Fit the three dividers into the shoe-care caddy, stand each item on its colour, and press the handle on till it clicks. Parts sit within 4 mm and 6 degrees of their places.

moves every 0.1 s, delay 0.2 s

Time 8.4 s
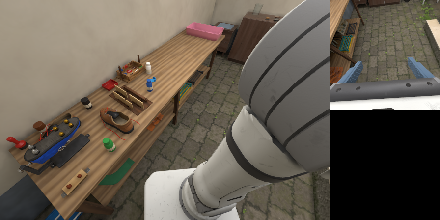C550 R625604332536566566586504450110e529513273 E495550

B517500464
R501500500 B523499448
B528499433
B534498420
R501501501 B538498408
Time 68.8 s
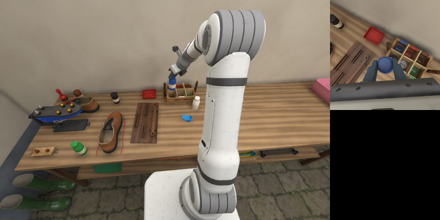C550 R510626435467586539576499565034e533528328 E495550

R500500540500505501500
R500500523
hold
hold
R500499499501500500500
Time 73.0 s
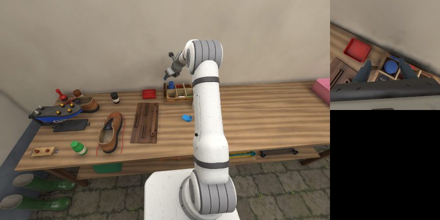C550 R503646461468585542579499561070e528551354 E495550

R440501484502490502500
R440501484502491502500
R440500485501491502500
R440500485501491502500
R440500484501490502500
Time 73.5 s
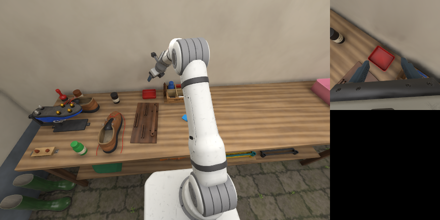C550 R474644453460583539569499573076e517549351 E495550

R440501484502490503500
R440501484502490503500
R441501485501491502500
R441500484501491502500
R441501484501491502500
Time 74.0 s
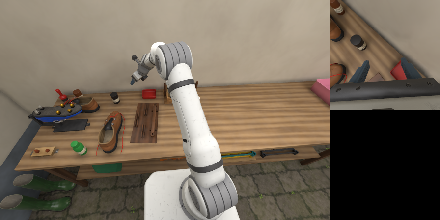C550 R444645445451581534556499583076e504553349 E495550

R441502484501491503500
R445507485501491502500
R460517489501493502500
R478524494
R493519498500499501500
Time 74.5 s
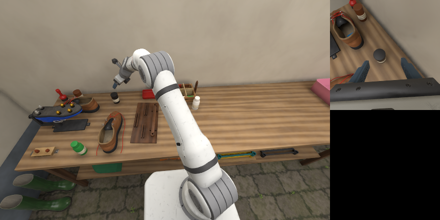C550 R415646437444579527542500591076e491560349 E495550

R498508499
R500500500
hold
hold
hold
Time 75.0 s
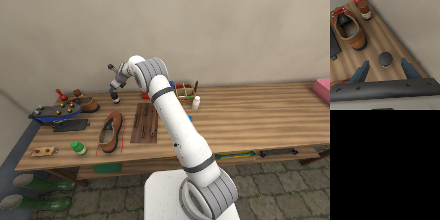C550 R409653435442578525539500592076e488565350 E495550

R495510502500500500488
R490521504
R485533505
R484536506
R487534505
R490528505
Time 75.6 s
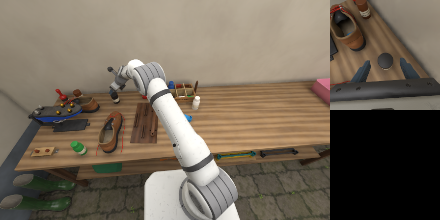C550 R406658436442578525539500592071e485572352 E495550

R495515502
R498505500
hold
R500499500500500500481
hold
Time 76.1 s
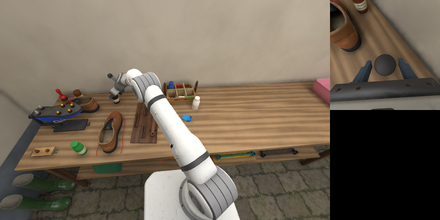C550 R401672438442578525539500592064e482582355 E495550

hold
hold
hold
hold
hold
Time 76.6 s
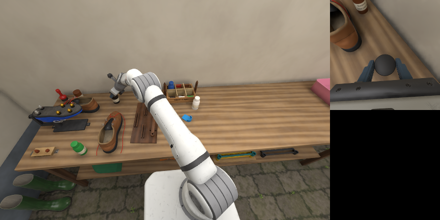C550 R401671438442578525539500592050e481582355 E495550

hold
R500487500
R500473500
R500455500
R500447499
R500440499
R502440499
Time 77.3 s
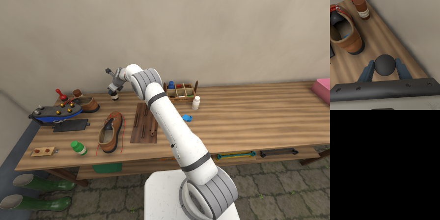C550 R401660438442578525539500592050e483577353 E495550

R510442500501501500500
R522449502500503500500
R539465502500505500500
R553482503500507500500
R559495504500508500500
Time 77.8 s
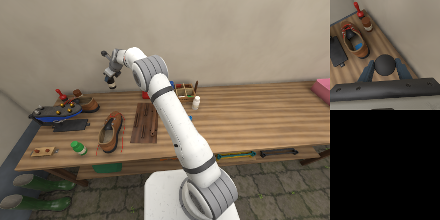C550 R405634438443578526541499591050e488562348 E495550

R561498504500509500500
R561501504500509500500
R562501503500509500500
R561501503500509500500
R561500503500509499500
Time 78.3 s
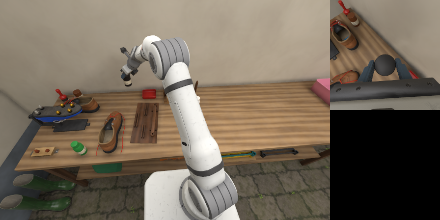C550 R433630440447577534553499585050e502547343 E495550

R561500503500509499500
R561500504500509500500
R561501504500508500500
R561501503500508500500
R561500503500509500500
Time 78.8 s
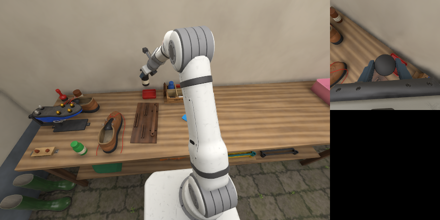C550 R467630443453577543567499575050e515539340 E495550

R561500503500509500500
R561500504500509499500
R560501503500508499500
R552500502500507500500
R541500502500506500500
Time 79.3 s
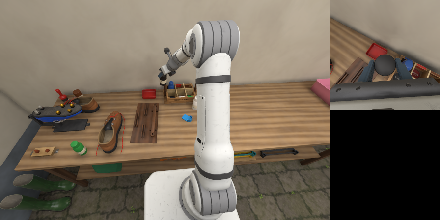C550 R497630445460577549577499564050e528535338 E495550

R523499501
hold
hold
hold
R500500500
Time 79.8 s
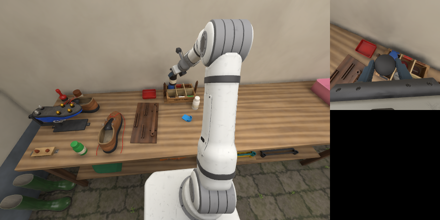C550 R511631445463578551581499559050e534534337 E495550

R500502500
R500512501
R500525501
R500539501
R500548500
R500553499
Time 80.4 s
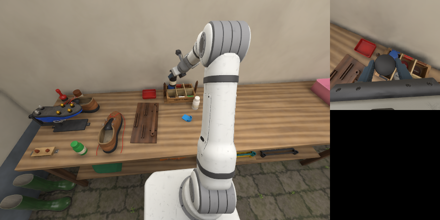C550 R511635446463577552581499559050e534536339 E495550

R500553500
R500546500
R500537500
R501525499
R500517499
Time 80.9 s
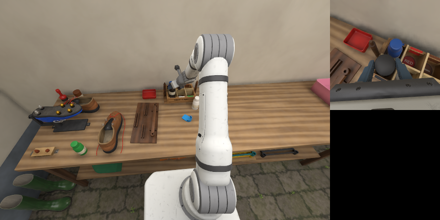C550 R511660446463578551581499559050e534547351 E495550

R500508499
hold
hold
R500500500500500500500
hold
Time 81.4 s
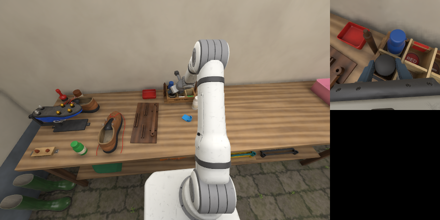C550 R511668446463577552581499559050e534552355 E495550

hold
hold
hold
hold
hold
hold
R500500500500500500510
R500500500500500500509
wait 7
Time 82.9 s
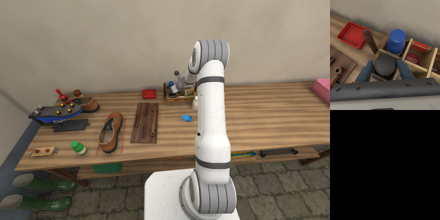C550 R511668446463577552581499559059e534552355 E495550

hold
R500489500
R500478500
R500463499
R500456499
R500454500
R500461500
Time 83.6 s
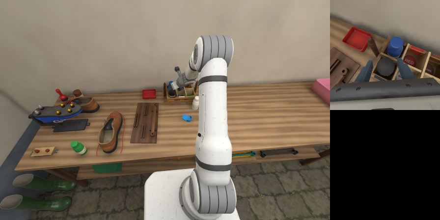C550 R511660446463577552581499559059e534547351 E495550

R500477500
hold
hold
R500500500
hold
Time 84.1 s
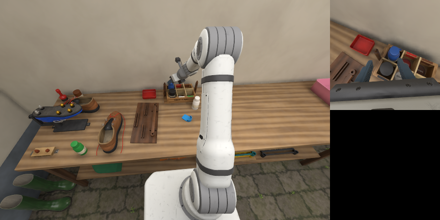C550 R511645446463577552581499559059e534540344 E495550

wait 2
B499500497
B498500491
B496500482
B494500471
R501499500 B491500462
R501500500 B490499453
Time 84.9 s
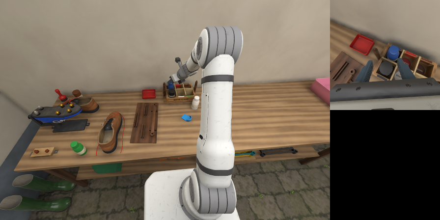C550 R511645446463577552581499559059e534540343 E495550

R502500500 B488499443
B487498433
R501500500500501500500 B485498424
R501500500 B483497415
B482496405
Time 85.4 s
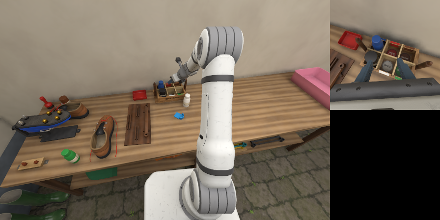C550 R512645446463577552581499559059e535540343 E495550

B481495394
R501500500 B480495384
R501500500 B479494375
B478493367
R501499499 B479492361
